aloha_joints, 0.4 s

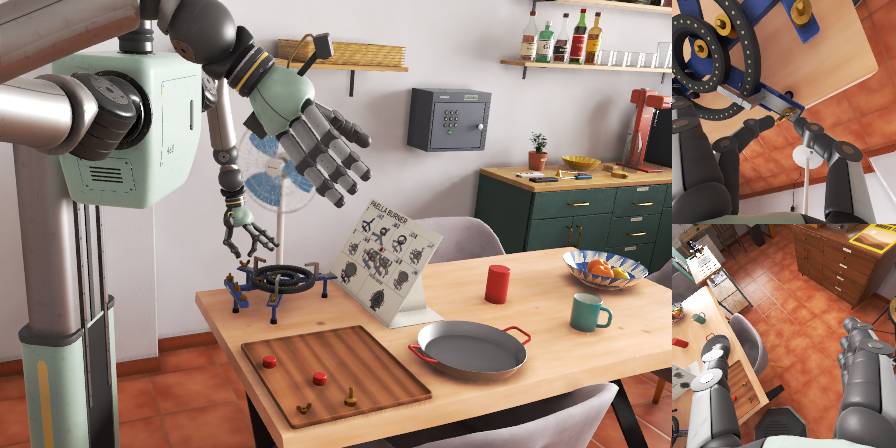R joints 52 103 -15 131 -66 4 -131, 496 -411 642, 79 9 -60, -4 -98 -19, 126, tips 0 -75 145, 23 74 147, 0 74 147, -23 74 147. L joints 29 107 -113 100 5 13 78, 119 617 121, 22 -12 -97, -97 11 -23, 21, tips 0 20 145, 23 -101 131, 0 -18 146, -23 -102 129. Torso joints 885. Base. Camera 538 -1171 789, -7 95 -29, 99 10 6
[0.505, 1.861, -1.968, 1.741, 0.086, 0.224, 1.354, 0.17, 0.000, 0.020, 0.145, 0.023, -0.101, 0.131, 0.000, -0.018, 0.146, -0.023, -0.102, 0.129, 0.914, 1.800, -0.268, 2.282, -1.158, 0.069, -2.281, 1.00, 0.000, -0.075, 0.145, 0.023, 0.074, 0.147, 0.000, 0.074, 0.147, -0.023, 0.074, 0.147, 0.885, 0.000, 0.000, 0.000]

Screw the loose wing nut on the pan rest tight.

[0.667, 1.882, -2.060, 1.741, 0.002, 0.226, 2.198, 0.07, 0.000, 0.018, 0.145, 0.023, -0.103, 0.130, 0.000, -0.016, 0.146, -0.023, -0.103, 0.129, 0.918, 1.802, -0.276, 2.284, -1.154, 0.068, -2.281, 1.00, 0.000, -0.075, 0.145, 0.023, 0.074, 0.147, 0.000, 0.074, 0.147, -0.023, 0.074, 0.147, 0.886, 0.000, 0.000, 0.000]
